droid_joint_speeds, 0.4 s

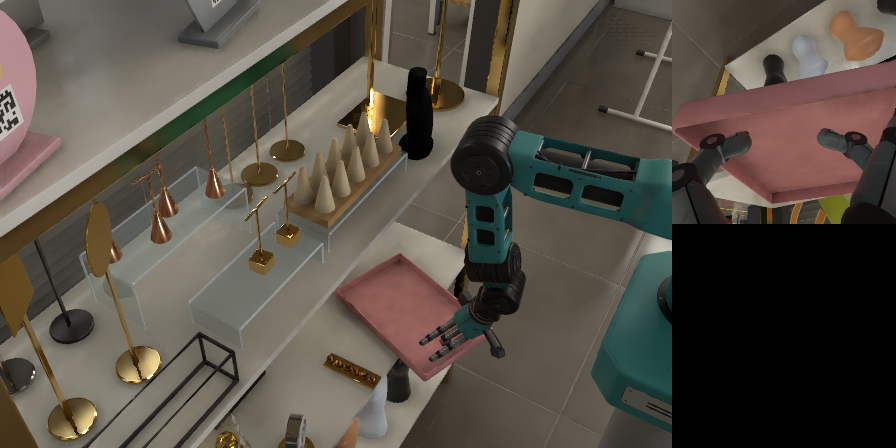R joints -8 83 117 10 -38 -50, 415 8 28, 33 -10 -94, 44 90 6, 48, tips 0 -32 108, 19 85 109, 0 31 109, -19 85 110. Camera 121 938 1196, 40 -62 -67, -84 -54 0

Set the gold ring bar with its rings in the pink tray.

[-0.25, -0.18, -0.08, -0.08, 0.15, -0.19, 0.55, 0.000, 0.000, 0.000, 0.000, -0.001, 0.003, 0.000, 0.000, 0.000, 0.000, 0.000, 0.000]
